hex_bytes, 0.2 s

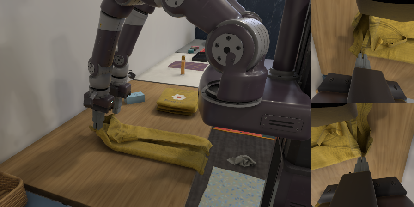R -162 418 891, -13 99 5, -93 -14 35, 1. L -209 418 762, -14 99 5, 92 15 -36, 3. Base. Camera 504, 0 40 92, 100 0 0

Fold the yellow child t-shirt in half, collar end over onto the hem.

7F98658928717FD803FEE7F87A1889797800800FFF800800800
